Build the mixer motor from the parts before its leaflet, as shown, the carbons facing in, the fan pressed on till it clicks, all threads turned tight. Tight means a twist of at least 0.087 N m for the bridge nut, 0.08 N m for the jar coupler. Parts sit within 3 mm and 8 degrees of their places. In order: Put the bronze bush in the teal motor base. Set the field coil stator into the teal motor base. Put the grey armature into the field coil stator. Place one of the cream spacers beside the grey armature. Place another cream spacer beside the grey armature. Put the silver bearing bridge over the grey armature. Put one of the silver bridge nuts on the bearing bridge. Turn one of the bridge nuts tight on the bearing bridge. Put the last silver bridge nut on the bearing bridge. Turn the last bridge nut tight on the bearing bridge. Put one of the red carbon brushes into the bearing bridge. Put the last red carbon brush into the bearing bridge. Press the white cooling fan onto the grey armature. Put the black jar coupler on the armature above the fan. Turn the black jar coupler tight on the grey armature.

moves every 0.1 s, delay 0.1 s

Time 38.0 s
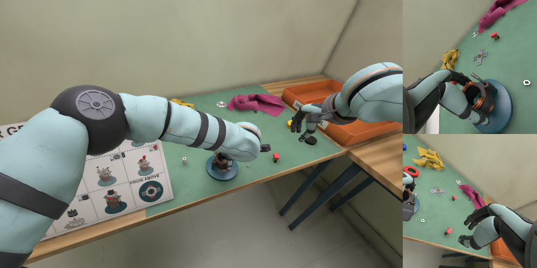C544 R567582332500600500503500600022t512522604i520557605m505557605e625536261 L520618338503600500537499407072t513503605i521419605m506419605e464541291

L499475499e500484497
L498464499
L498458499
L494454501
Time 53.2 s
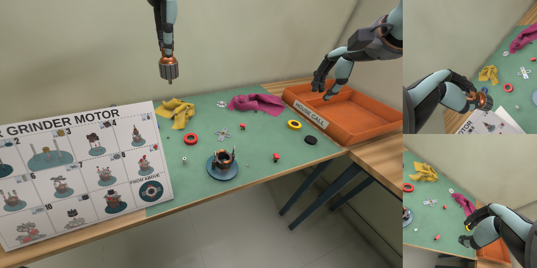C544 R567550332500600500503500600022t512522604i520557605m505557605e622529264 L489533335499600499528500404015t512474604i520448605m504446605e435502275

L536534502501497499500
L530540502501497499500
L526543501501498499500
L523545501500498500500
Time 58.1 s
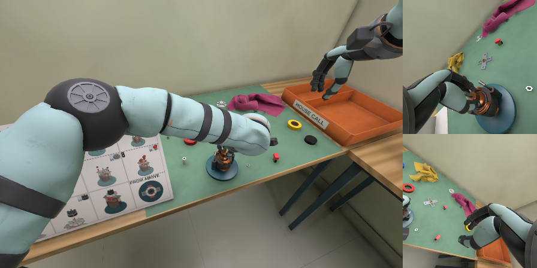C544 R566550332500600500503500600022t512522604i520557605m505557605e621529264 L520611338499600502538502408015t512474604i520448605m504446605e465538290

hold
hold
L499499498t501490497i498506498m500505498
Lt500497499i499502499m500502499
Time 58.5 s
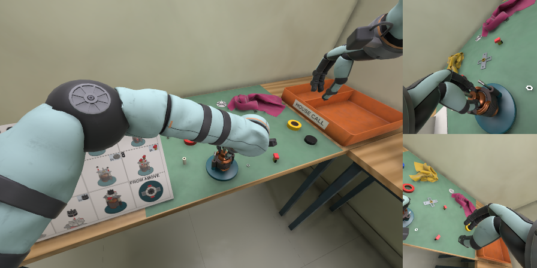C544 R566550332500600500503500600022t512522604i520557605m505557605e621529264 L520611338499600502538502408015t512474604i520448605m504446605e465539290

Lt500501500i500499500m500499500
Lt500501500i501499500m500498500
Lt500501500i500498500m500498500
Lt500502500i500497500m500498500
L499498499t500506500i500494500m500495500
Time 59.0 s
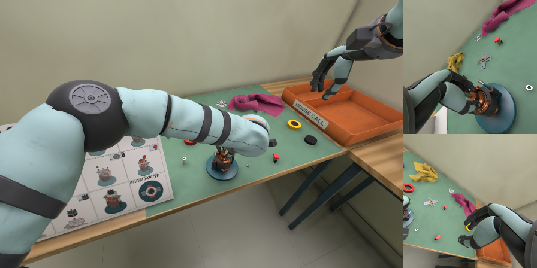C544 R566550332500600500503500600022t512522604i520557605m505557605e621529264 L520611338499600502538502408019t512476604i520446605m504444605e465539290

Lt501508500i500492500m500493500
Lm501494500
hold
hold
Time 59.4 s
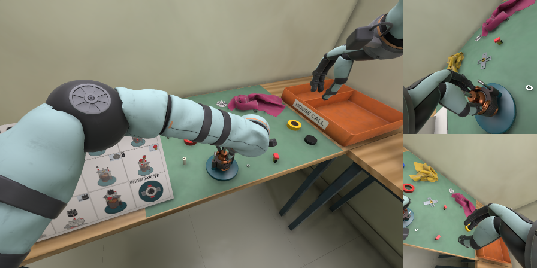C544 R566550332500600500503500600022t512522604i520557605m505557605e621529264 L520611338499600502538502408033t512484604i520438605m505437605e465539290

hold
hold
hold
Rt500498500i500502500m501502500 L499489499
L499478499
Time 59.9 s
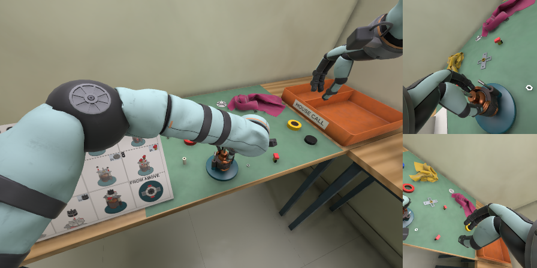C544 R566550332500600500503500600022t512522604i520557605m505557605e621529264 L520611338499600502538502408035t513484604i520437605m505437605e465539290

L499468498
Rm500501500 L498460498
L490461494
R497500499 L480466489
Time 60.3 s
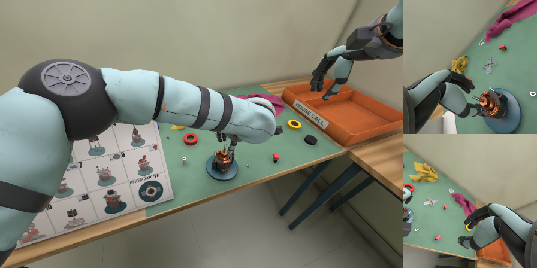C544 R566550332500600500503500600026t512520604i520559605m506559605e621529264 L520596338500600502538502407035t513484604i520437605m505437605e461528288

R490505500501498500500 L468473484499501500500
R482511502501496500500 L460480480
R472519504500494500500 L456483478499502500500
R464526505500492500500 L455484478
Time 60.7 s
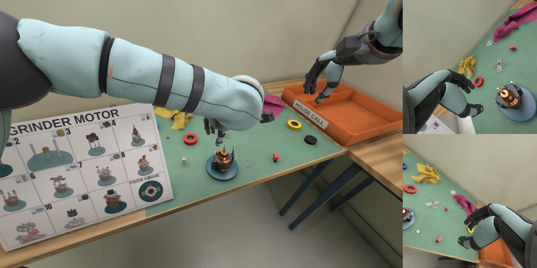C544 R561554333500600500498500600026t512520604i520559605m506559605e620531269 L505586331500600502536502407035t513484604i520437605m505437605e443516286

R460530505500492500500 L456483478499501501500
R459531505500492500500 L456483478499501501500
R459531505500491500500 L455483479499502501500
R459530505501491501500 L454484480
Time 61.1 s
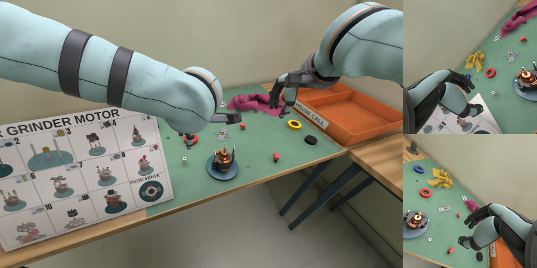C544 R544568335501600500486501599026t512520604i520559605m506559605e612537281 L486579321500600502534502406035t513484604i520437605m505437605e423509278

R459531505501491501500 L454483482499501501500
R459531505500491500500 L454482485499502501500
R459530506500491500500e474519525 L453482488
R459531506501491501500 L452482491498501500500
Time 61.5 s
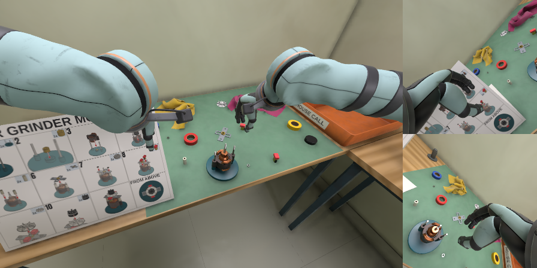C544 R526583338500600499472501596026t512520604i520559605m506559605e602545293 L467571314500600502531502405035t513484604i520437605m505437605e403508265

R459531506501491501500 L452481494498502500500
R459531506501492500500 L453481497499502501500
R460531506501492500500 L453481499500502501500
R461530506501491501500 L454481502
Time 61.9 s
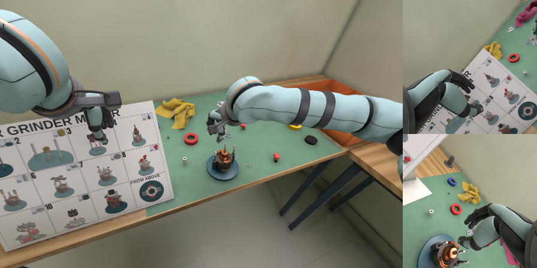C544 R508597341501600500460501592026t512520604i520559605m506559605e588555302 L446563312500600501528501404035t513484604i520437605m505437605e386513249

R462530505501491501500 L454480504499501501500
R465528505501492501500 L455480504499502501500
R473521504501494501500 L457481504500502500500
R482513503501496500500 L460482504500502500500
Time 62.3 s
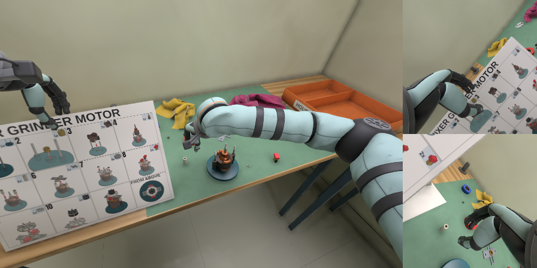C544 R493610343500600500449500586026t512520604i520559605m506559605e577563305 L428556314500600500525500403035t513484604i520437605m505437605e379518240

R492506501 L470486502
L481490501
R502498499500500501500 L492494500500500501500
R502498500
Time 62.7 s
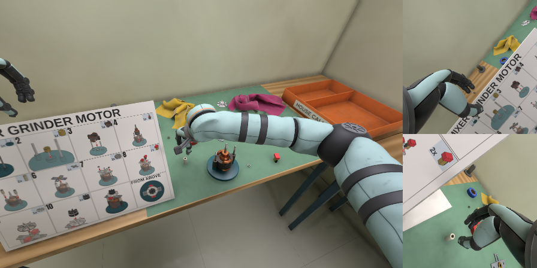C544 R488614344501600500446500584026t512520604i520559605m506559605e573566306 L413550315501600500524500403035t513484604i520437605m505437605e376522233

hold
hold
L501498499
L501498499
R502498499
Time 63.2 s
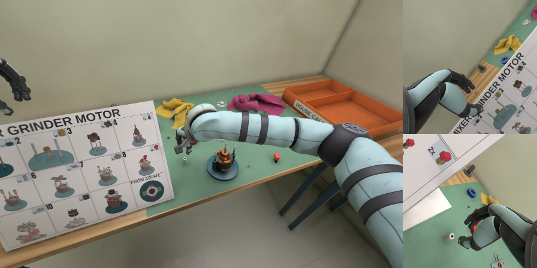C544 R488613345500600500446500584026t512520604i520559605m506559605e573566305 L413550315500600500523500403035t513484604i520437605m505437605e376522233

R504499499
R503499499
hold
hold
R500504496
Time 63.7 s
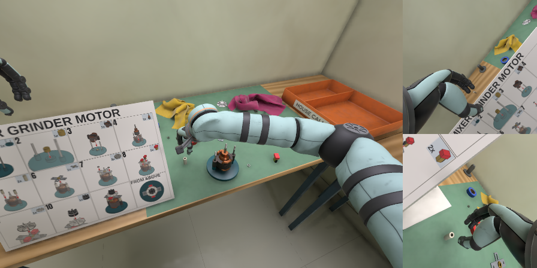C544 R488614345500600500446500584026t512520604i520559605m506559605e573566305 L413550315500600500523500403035t513484604i520437605m505437605e376522233

R498511494
R498517495
R499520496
R500517497
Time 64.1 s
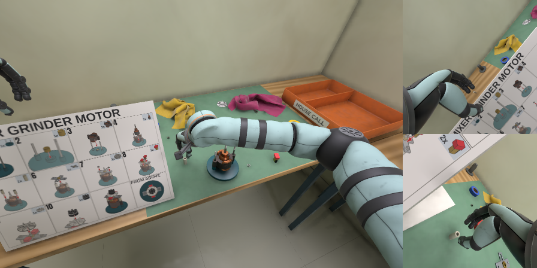C544 R487620343500600500446500584026t512520604i520559605m506559605e572571305 L413550315500600500523500403035t513484604i520437605m505437605e376522233

R501512499
R501506499
hold
hold
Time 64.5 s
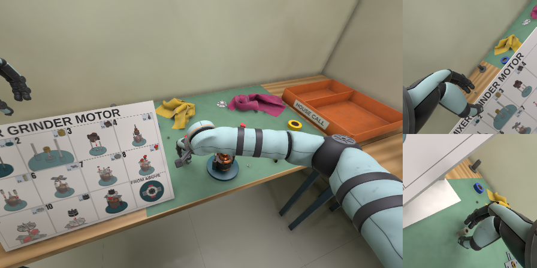C544 R487625343500600500446500584026t512520604i520559605m506559605e572573304 L413550315500600500523500403035t513484604i520437605m505437605e376522233

Rt501502500i500497500m500497500
Rt501504500i500495500m500495500
Ri500495500m500495500
Rt500504500i500495500m500495500
Rt500503500i500495500m500495500
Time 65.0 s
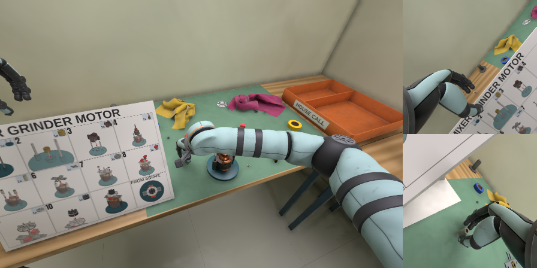C544 R487625343500600500446500584019t513523604i520555605m506555605e572573304 L413550315500600500523500403035t513484604i520437605m505437605e376522233

Rt500503500i500495500m500495500
Rt500503500i500494500m500494500
Rt500503500i500494500m500494500
Rt500504501i500494500m500494500
